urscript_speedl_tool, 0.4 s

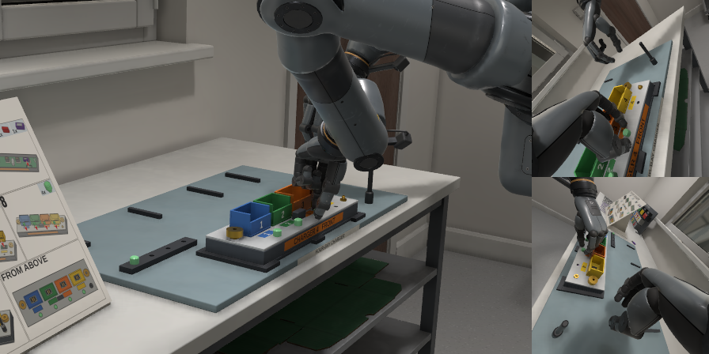R 130 356 1608, 0 100 -1, -83 -1 -55, 26, tips 17 26 123, 25 68 125, 6 68 124, -13 40 67. L 97 414 1391, -16 99 4, 29 9 -95, 10, tips 16 -27 123, 25 -62 125, 6 -45 64, -14 -42 57. Base. Camera 476, 1 26 97, 100 -4 0

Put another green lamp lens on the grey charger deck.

speedl(in_tool([0.000, 0.000, 0.000, 0.00, 0.00, 0.00]), a=5) # right
rq_move(186) # right
set_thumb([0.000, 0.000, 0.000]) # right
set_index([0.000, 0.000, 0.000]) # right
set_middle([0.000, 0.000, 0.000]) # right
set_ring([0.000, 0.000, 0.000]) # right
speedl(in_tool([-0.007, -0.002, -0.034, 0.00, 0.00, -0.01]), a=5) # left
rq_move(233) # left
set_thumb([-0.001, -0.005, 0.001]) # left
set_index([0.000, -0.003, -0.001]) # left
set_middle([0.000, 0.001, 0.005]) # left
set_ring([0.000, 0.001, 0.004]) # left
set_base([0.000, 0.000, 0.000])
